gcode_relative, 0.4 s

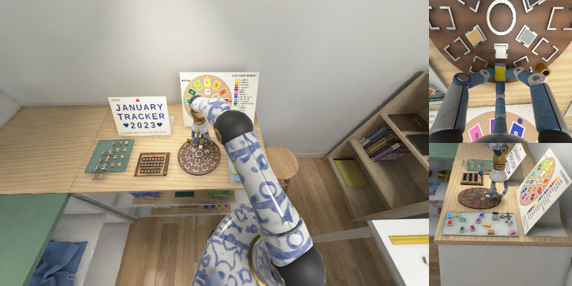R 459 443 31, 0 -1 -100, 25 97 -1, 20, tips 0 -20 147, 16 9 146, -14 7 145. Base. Camera 6 179 745, 52 22 -82, 39 -92 0

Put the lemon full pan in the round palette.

G91 G1 X0.5 Y-0.8 Z11.0 A0.0 B0.0 C0.0 S26.8
M100 (thumb) 0.0 -2.2 -1.0
M100 (index) 2.9 1.4 -0.3
M100 (middle) -3.9 2.5 0.6
